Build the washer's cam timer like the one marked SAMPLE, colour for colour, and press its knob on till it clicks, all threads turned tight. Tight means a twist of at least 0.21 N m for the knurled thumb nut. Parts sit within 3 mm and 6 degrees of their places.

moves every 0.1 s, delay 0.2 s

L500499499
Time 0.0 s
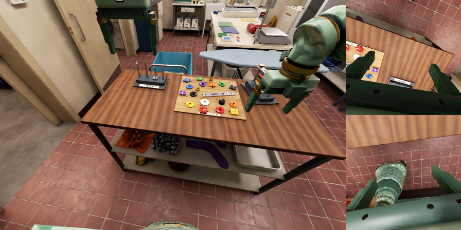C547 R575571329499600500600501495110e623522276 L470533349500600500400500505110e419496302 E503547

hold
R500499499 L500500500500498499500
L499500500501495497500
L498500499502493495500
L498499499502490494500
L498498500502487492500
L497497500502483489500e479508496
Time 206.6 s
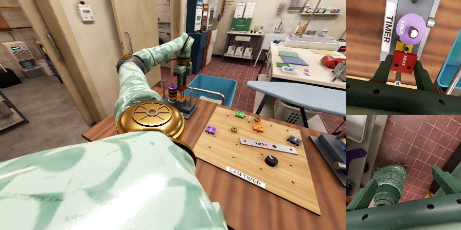C538 R598574172500600501512501401110e557525113 L510578417499600501551499586043e462533364 E583538

L499528500
L499520500
L500510499
hold
hold
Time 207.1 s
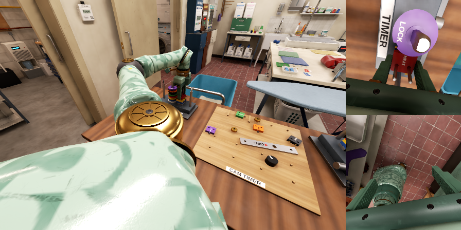C538 R598574172499600501512501401110e557525113 L510591417499600501551499586043e461536364 E583538

hold
L499499500500500500510
L499500500500500500509
hold
hold
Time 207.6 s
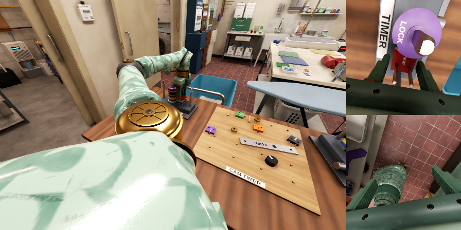C538 R598574172500600501512501401110e557525113 L510592417500600501551499586053e461537364 E583538

L500494500
L500486500
L500472500
L500456499
L503447500
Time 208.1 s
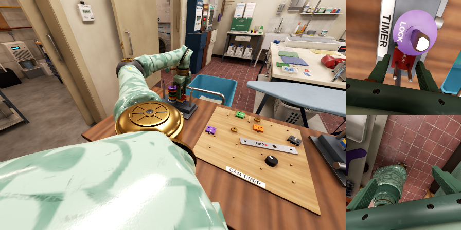C538 R598574172500600501512501401110e558525113 L510588417500600501551499586052e461536363 E583538

L509445500
L525457501500500497500
L546477502502501491500
L559494503504501490500
L562500504503501493500
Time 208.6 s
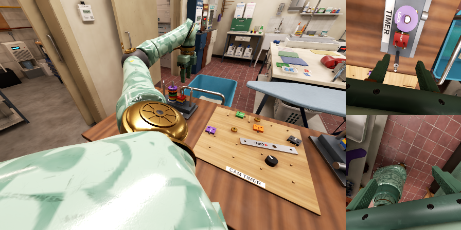C538 R598574172500600501512501401110e558525113 L517564418503600502551497586052e467529365 E583538

L559509503501501499500
L553523501498501504500
L543537500497501507500
L532548500498501507500
L523554501499501506500
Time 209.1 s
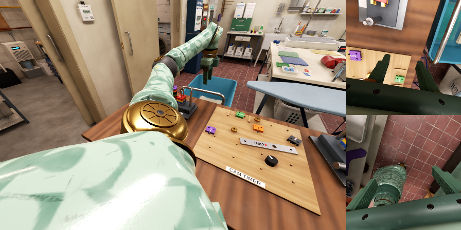C538 R598574172500600500512501401110e557525113 L546570419507600502553494585052e491535369 E583538

L518555501499501503500
L515548501500501501500
L511534501
L506519500
hold
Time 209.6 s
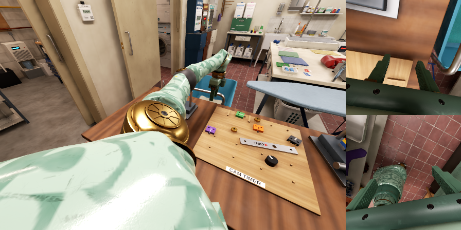C538 R598574172500600501512501401110e557525113 L558596420500600500554500584052e509545366 E583538

hold
hold
L500500500
B501499500
B504497500
B508494500
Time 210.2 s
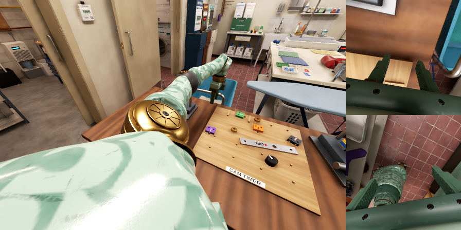C538 R598574172500600501512501401110e557525113 L559599420500600500554500584052e511547366 E583538

B513491500
B517488500
B521485500
B523483500
B525482500
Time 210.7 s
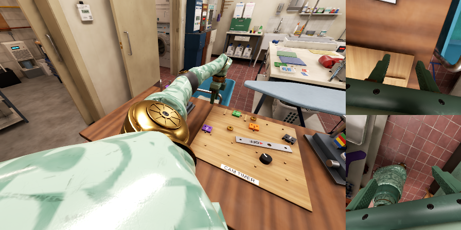C538 R598574172500600500512501401110e558525113 L559599420500600500554500584052e511547366 E583538

B526481500
B527480500
B527480500
B526482500
B524483500
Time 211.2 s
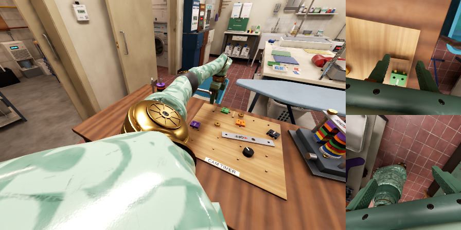C538 R598574172500600500512501401110e558525113 L559599420500600500554500584052e511547365 E583538

B521485500
B518487501
B514490500
B510493500
B506496500
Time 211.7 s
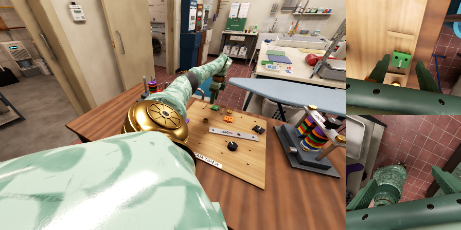C538 R598574172499600501512501401110e557525113 L559599420500600500554500584052e511547366 E583538

hold
hold
hold
L498504499
L498509497
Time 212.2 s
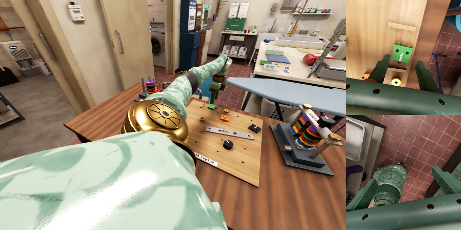C538 R598574172499600501512501401110e557525113 L559599420500600500554500584052e511547366 E583538

L497517498
L498523499
L499521500
L500514500
L500506499
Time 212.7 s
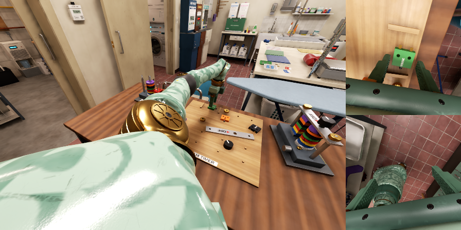C538 R598574172500600501512501401110e558525113 L558606419500600500554500584052e509550366 E583538

L499502499500501500484
L499500500
L500500500500500500500
L500500500
L500498500
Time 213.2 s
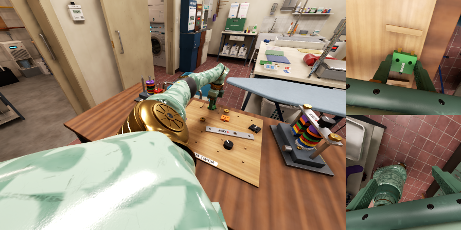C538 R598574172500600501512501401110e558525113 L558610419500600500555500583043e510551365 E583538

L499490500
L497480501500502500504
L489467502500513500500
L479460504500525500500
L470462506499535500500
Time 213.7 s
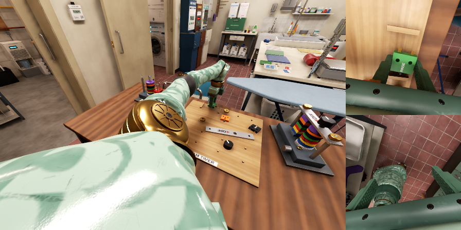C538 R598574172499600501512501401110e557525113 L557604419500600500557500582043e509550366 E583538

L466468507499540500500
L465472507499542499500
L465473507500542500500
L465472507500542500500
L465472507500542500500
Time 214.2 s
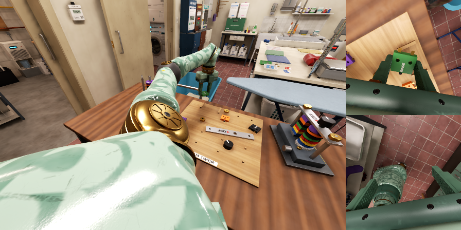C538 R598574172499600501512501401110e557525113 L541587422500600500596500528043e494540369 E583538

L464472507500542500500
L464473507500542500500
L464475507499542500500
L464477508500542500500
L463481508500542500500
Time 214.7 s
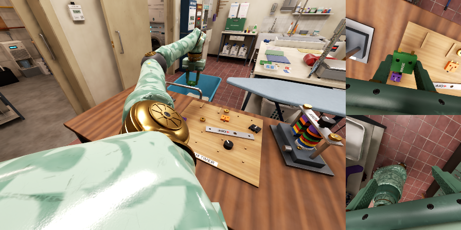C538 R598574172499600501512501401110e558525113 L523572426500600501589500454043e482532368 E583538

L461485508500542500500
L459490508500542500500
L458494508500542500500e484490495
L457498509500542500500e486494495
L456501509500542500500
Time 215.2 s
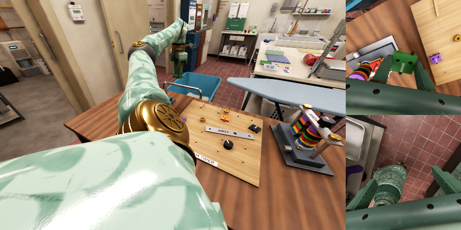C538 R598574172499600501512501401110e557525113 L502564430500600501533501406043e473524366 E583538

L456501509500542500500
L459501508500539500500
L469500506500531500500
L479500504501521501500
L490500502500510501500
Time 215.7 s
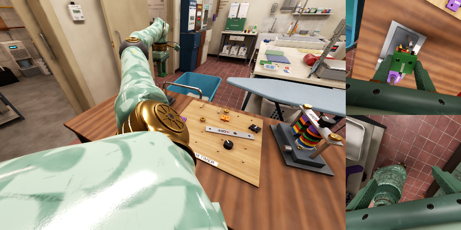C538 R598573172500600501512501401110e558525113 L480565434501600500462500408043e468521364 E583538

L496500501500503500500
L500500500
hold
hold
hold
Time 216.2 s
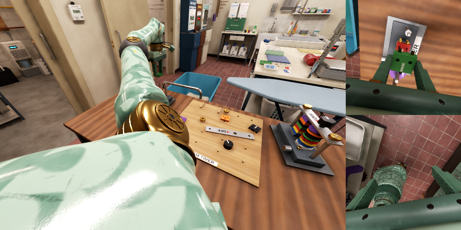C538 R598573172499600501512501401110e557525113 L476565435500600501450501414043e468521364 E583538

hold
B499501499
B495504497
B492507496
B494505497
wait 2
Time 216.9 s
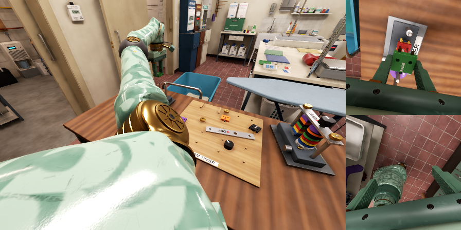C538 R598574172499600501512501401110e557525113 L476565435500600501450501413043e467521364 E583538

hold
hold
hold
hold
hold
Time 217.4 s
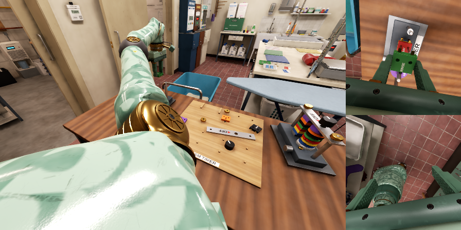C538 R598573172499600501512501401110e557525113 L477565435500600501450501413043e467521364 E583538

L498509499
L496519500
L496524500
L497522500
L499514499
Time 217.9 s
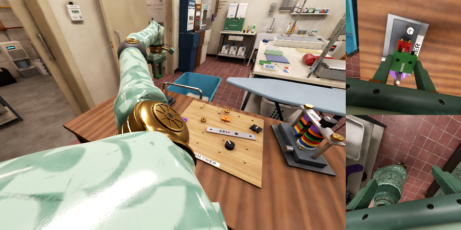C538 R598573172500600501512501401110e558525113 L476569435500600501450501413043e466522364 E583538

hold
hold
hold
L499499500
L499500500
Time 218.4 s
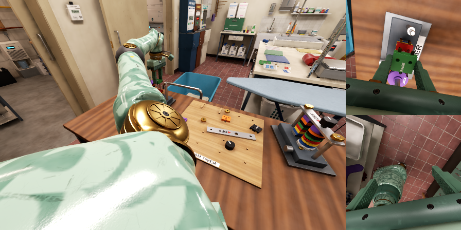C538 R598573172500600501512501401110e557525113 L475575435500600500450501413043e464525363 E583538

L499502500501500502500
L499505500501500503500
L499507500501500502500
L499511500
L499519500
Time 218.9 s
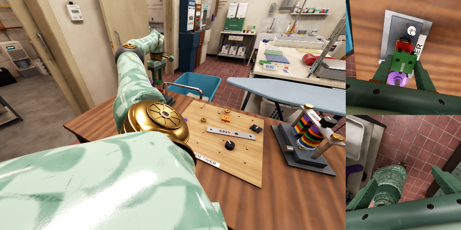C538 R598573172500600501512501401110e557525113 L475577435498600501450500413043e463525363 E583538

L499526500
L500523500
L500516500
L499508500
hold
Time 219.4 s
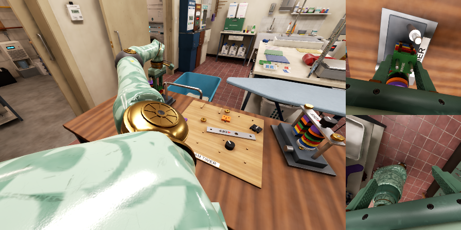C538 R598573172499600501512501401110e557525113 L475587435498600501450500413043e462529363 E583538

hold
hold
L499499500500500500510
L499499500500500500509
hold
hold
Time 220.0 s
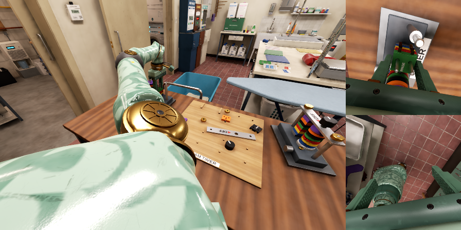C538 R598573172500600501512501401110e557525113 L474589435498600501450500413054e462530364 E583538

L501495499
L501485499
L499469500
L498453500
L507449495500498500500
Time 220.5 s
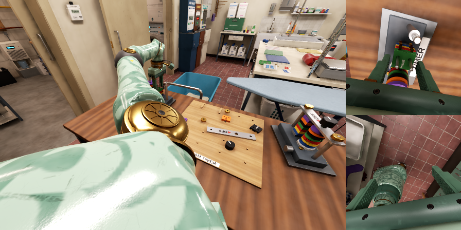C538 R598573172500600500512501401110e558525113 L475584435498600501450500413052e462529363 E583538

L522456488500494500500
L538470481500490500500e496487495
L549485475500488499500e494496497
L556495471500486499500e497501499
L558500469500485499500e503505503
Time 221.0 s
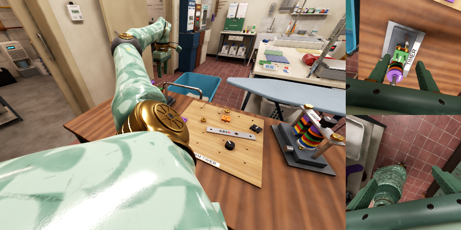C538 R598573172500600500512501401110e558525113 L486563430497600502459501409052e463518362 E583538

L558503469500485499500
L558508470499485499500
L557513471499485499500
L556518471500486499500
L555520471500486499500
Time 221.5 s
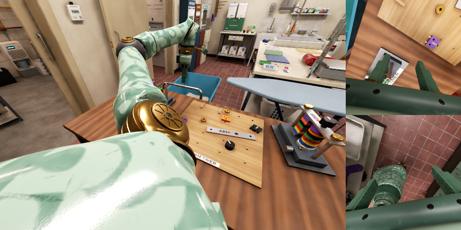C538 R598573172500600500512501401110e558525113 L516565415498600501484501401052e465521363 E583538

L554520471500486499500
L554521471500485499500
L554521472500485499500
L554521472500485499500
L554521472500486499500
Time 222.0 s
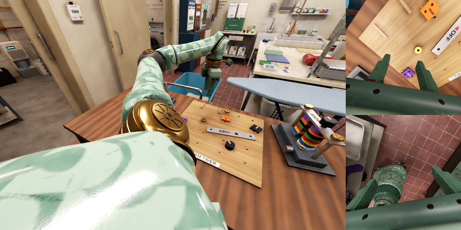C538 R598573172500600500512501401110e557525113 L545576400499600501511501401052e479530368 E583538

L554521471500486500500e547523497
L554521472500486500500e549521493
L554520472500486499500e548521489
L553521472500486499500e548519485
L552521472500486499500e547509483
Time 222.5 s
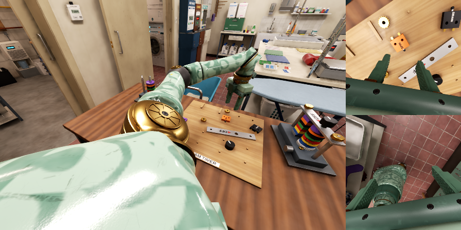C538 R598573172500600500512501401110e557525113 L574587386499600500536501407052e503543368 E583538

L552520473501486499500e547504480
L544517477501488499500e541501480
L532513484500491499500
L518507491500494499500
L507503497
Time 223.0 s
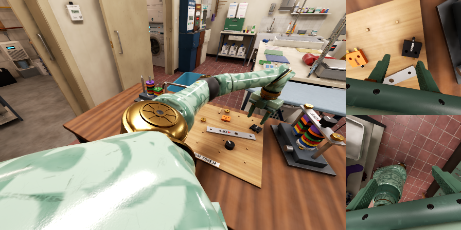C538 R598573172499600500512501401110e557525113 L599597372499600500557501418052e528548358 E583538

hold
hold
hold
L499500500
L499501500
L499504500
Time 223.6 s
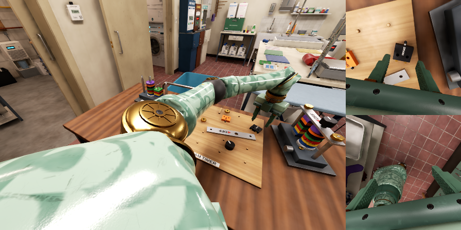C538 R598573172499600501512501401110e557525113 L603599371500600500560500420052e533549355 E583538

L499510501
L499518501
L499524501
L500521501
L500515500
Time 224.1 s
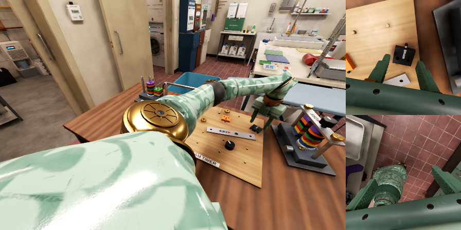C538 R598573172499600501512501401110e557525113 L603604371500600500560500420052e533551355 E583538

L500507499
L499502500500499499484
L499500500
L499500500500500500500
hold
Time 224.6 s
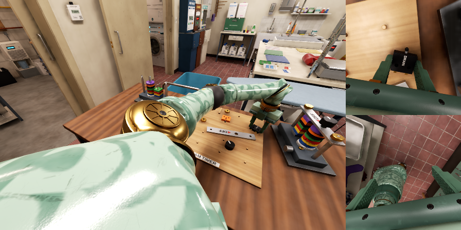C538 R598573172500600501512501401110e557525113 L603610372500600500561500421043e533554354 E583538

L500498500
L500490500500500500504
L497480502500499500500
L485469508500493500500
L470464515500485500500
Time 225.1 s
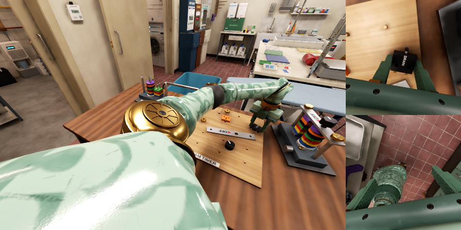C538 R598573172499600501512501401110e557525113 L603608372500600500561500421043e533553354 E583538

L457466521499478500500
L449473525499475500500
L446477527499473500500
L445477527500473501500
L445476527500473501500
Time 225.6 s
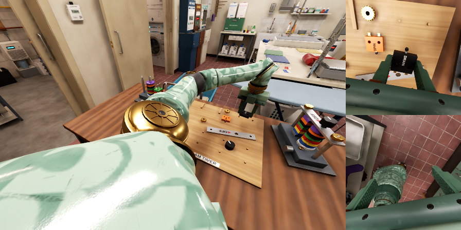C538 R598573172499600501512501401110e557525113 L584592381501600500583499444043e516547364 E583538

L446476527500473501500
L446477527499473501500
L446477527500473500500
L446476527500473500500
L446476526500473500500
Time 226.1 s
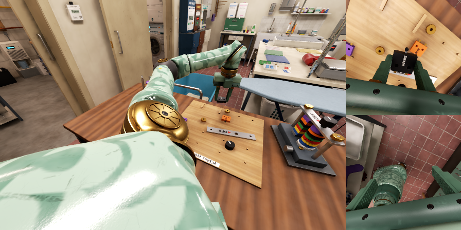C538 R598573172499600501512501401110e557525113 L556580395500600500599500490043e491538369 E583538

L446477527500473501500
L447478527500473501500
L446480527500473500500e475490494
L445483527500473500500
L444489527500473501500
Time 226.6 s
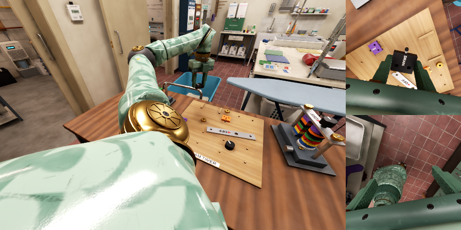C538 R598573172499600501512501401110e557525113 L528568408501600500592499539043e472527366 E583538

L444494528500473501500
L445498528501474501500
L447501527501476500500
L459501520500481500500e496502499
L473501514500487501500
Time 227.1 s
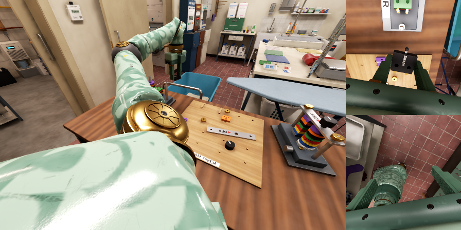C538 R598573172500600501512501401110e557525113 L498564422501600500563499577043e462524362 E583538

L488501507501494501500
L496500502
hold
hold
B499500500
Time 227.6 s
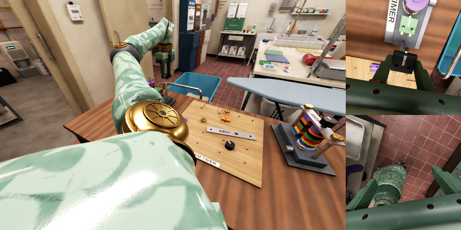C538 R598573172499600501512501401110e557525113 L488565427500600501550499587043e460524362 E583538

B494504501
B486511501
B478517501
B474519502
B475518502
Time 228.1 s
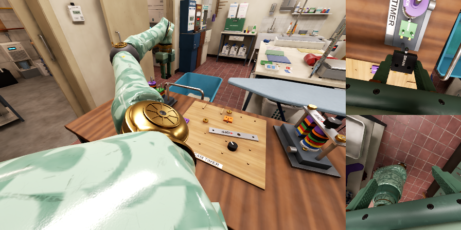C538 R598574172499600501512501401110e558525113 L488564427500600501550499586043e461524362 E583538

B482513501
B491506500
hold
hold
hold
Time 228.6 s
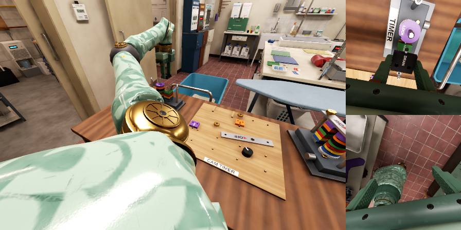C538 R598573172500600500512500401110e558525113 L488565427501600501550499586043e461524362 E583538

hold
hold
hold
hold
L501509500
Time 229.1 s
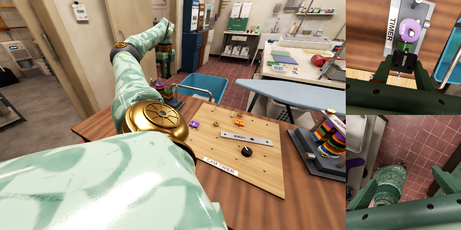C538 R598573172500600501512501401110e558525113 L488565427500600501550499586043e460524362 E583538

L503520500
L504525500
L504522500
L502513500
hold
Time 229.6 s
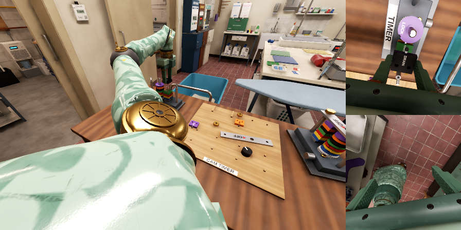C538 R598573172499600501512501401110e557525113 L490573427500600501550499586043e459527362 E583538

hold
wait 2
L500500500
L499503500499501500500
L499506499
L500508500
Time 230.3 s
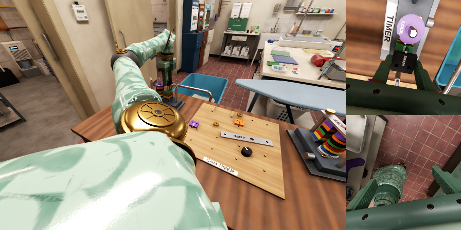C538 R598573172500600501512501401110e558525113 L490575427500600501550499586043e459529362 E583538

L500509500
L500514500
L499519500
L499518500
L500513500
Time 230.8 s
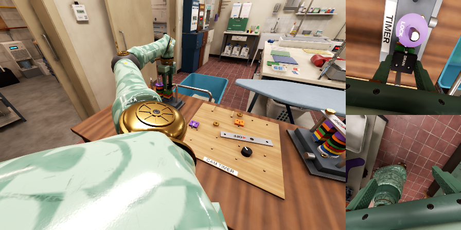C538 R598573172500600501512501401110e557525113 L490581427500600500551500586043e459530362 E583538

L500506500
hold
hold
L499500499500500500510
L499500499500500500509
hold
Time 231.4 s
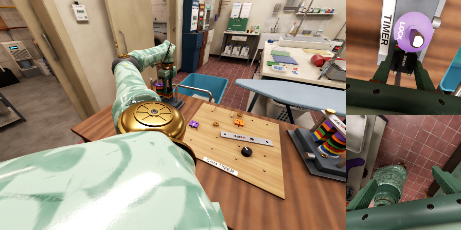C538 R598573172500600501512501401110e557525113 L490586427500600500551500586043e459532362 E583538

L500499500
L500497500
L500489500
L499477500
L500459499
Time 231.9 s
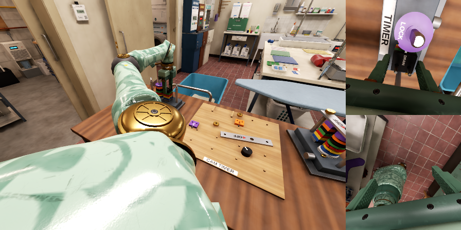C538 R598573172500600501512501401110e557525113 L490586427500600500551500586052e459532362 E583538

L503448497500502500500
L522457489500509500500
L542473480500517500500e510493503
L555488474500522500500
L559496472500524500500
